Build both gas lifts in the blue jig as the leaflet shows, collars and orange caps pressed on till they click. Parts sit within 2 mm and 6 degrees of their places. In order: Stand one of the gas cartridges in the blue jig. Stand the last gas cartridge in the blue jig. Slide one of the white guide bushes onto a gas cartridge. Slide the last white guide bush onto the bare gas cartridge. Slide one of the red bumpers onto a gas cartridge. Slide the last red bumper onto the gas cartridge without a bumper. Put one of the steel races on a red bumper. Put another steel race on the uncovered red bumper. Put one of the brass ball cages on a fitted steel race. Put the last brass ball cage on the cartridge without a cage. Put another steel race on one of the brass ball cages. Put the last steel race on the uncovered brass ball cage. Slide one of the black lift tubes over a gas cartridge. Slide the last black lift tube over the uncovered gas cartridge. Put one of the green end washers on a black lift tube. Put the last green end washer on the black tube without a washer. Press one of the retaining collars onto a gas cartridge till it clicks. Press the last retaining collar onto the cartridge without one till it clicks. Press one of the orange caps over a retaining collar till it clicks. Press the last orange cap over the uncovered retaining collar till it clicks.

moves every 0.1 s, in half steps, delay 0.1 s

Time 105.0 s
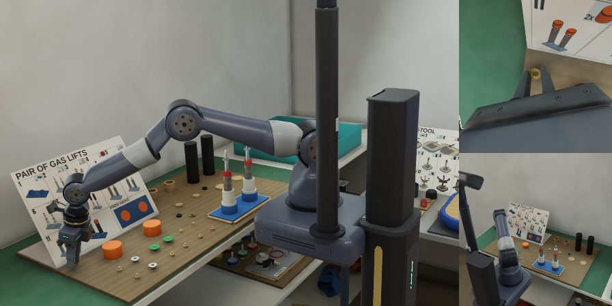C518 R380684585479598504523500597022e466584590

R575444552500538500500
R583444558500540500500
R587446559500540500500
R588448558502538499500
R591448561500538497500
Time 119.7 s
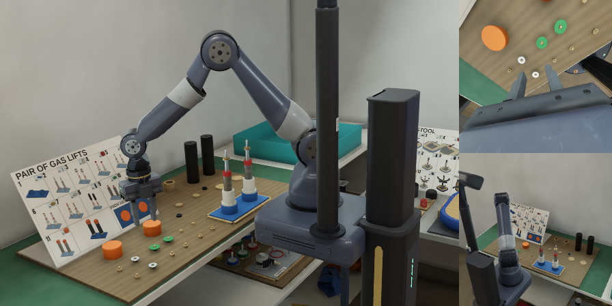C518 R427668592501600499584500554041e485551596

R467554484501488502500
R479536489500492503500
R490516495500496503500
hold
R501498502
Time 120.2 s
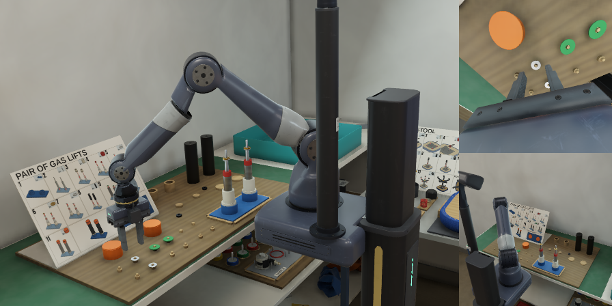C518 R420679589500600500579500561041e479559594

hold
hold
hold
R504516499
R506534498
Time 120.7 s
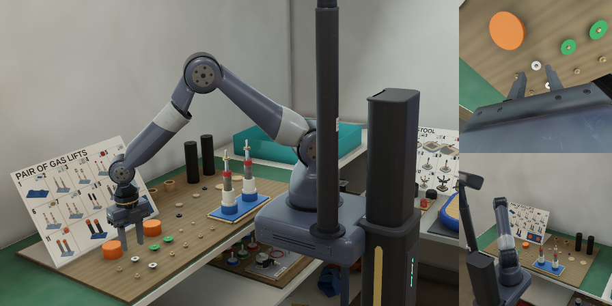C518 R420679589500600500579500561041e479559594

R504540499
R503534500
R503526500
R503518500500500500460
R503508500
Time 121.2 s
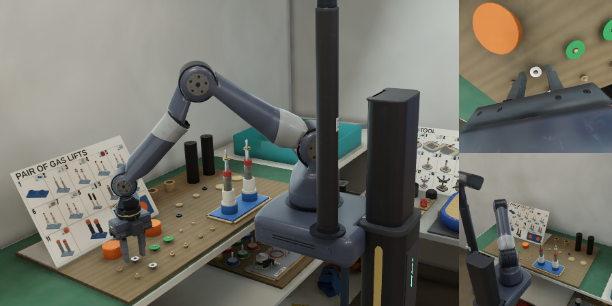C518 R421689588500600500579500561041e475565593

hold
hold
hold
hold
R501494502
R504474505
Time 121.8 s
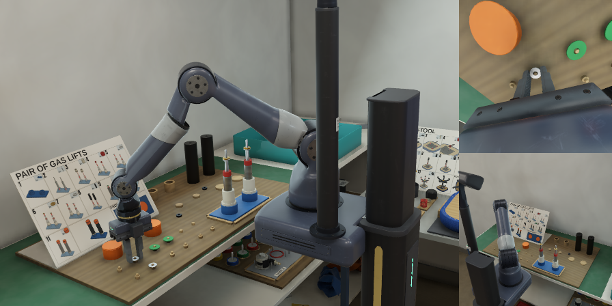C518 R421689588500600500579500561022e475565593

R511450509500502500500
R523422523500504500500
R536402538500508500500
R545388548500510500500
R551386551500512500500
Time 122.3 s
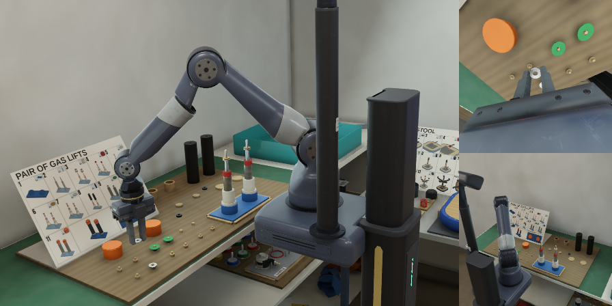C518 R426671595500600500582500558022e487549598

R552388553500512500500
R554392556502512499500
R558398560502514499500
R561402566499516498500
R566408572499518498500
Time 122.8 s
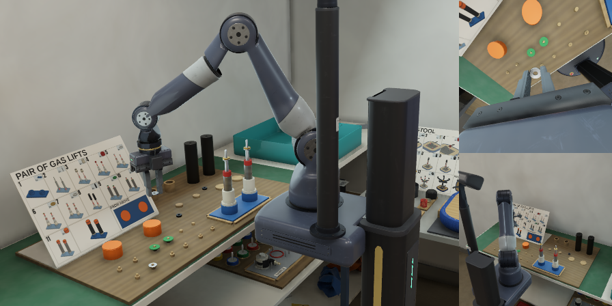C518 R440642610499600500588501548022e511532605

R573418577502518499500
R577432582502520499500
R581448586502522499500
R586468592502524499500
R589486595502524499500
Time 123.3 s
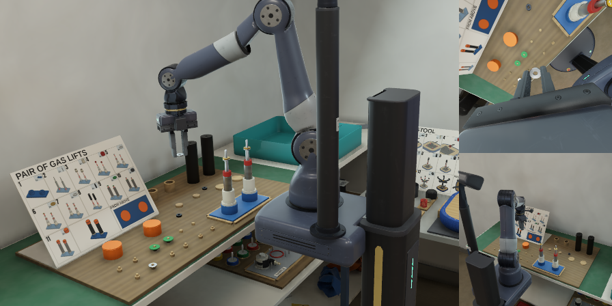C518 R460623631499600500595501530022e533524608

R587496596500524500500
R589500598500524500500
R590504599500524497500
R589506598500524497500
R589508598502524499500
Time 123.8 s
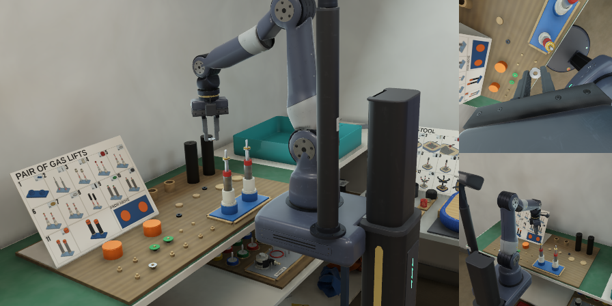C518 R483623657500600499600501508022e541523610

R590508597502522499500
R581508586502518499500
R569508575502516499500
R551506559502512499500
R536506541502508499500
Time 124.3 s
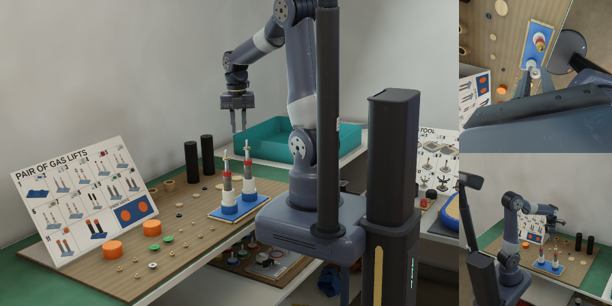C518 R503624678499600499600501492022e542524615

R517502520502504499500
hold
hold
hold
hold
R500520500
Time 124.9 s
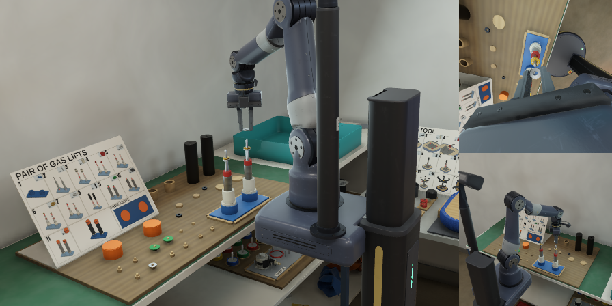C518 R507625683500600500599500488022e542524618

R500540500
R500540500
R500530500
R500520500
R500516500
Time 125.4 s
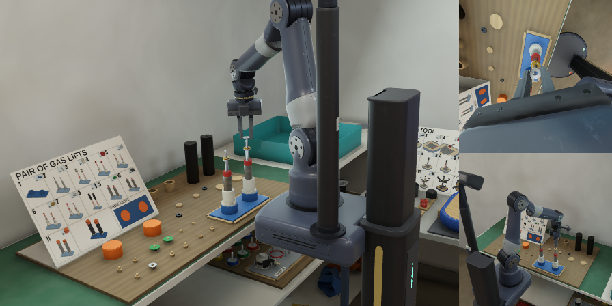C518 R507633683500600500599500488022e540526622

R502516499
R503520497
R503522500
R503522500500500500517
R502514499
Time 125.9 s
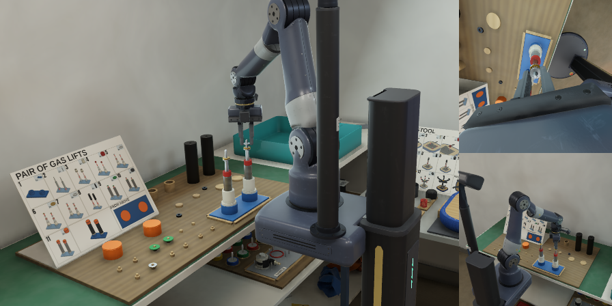C518 R507639683500600500599500488021e538527625

R502504499
hold
hold
hold
R500472494503502500500
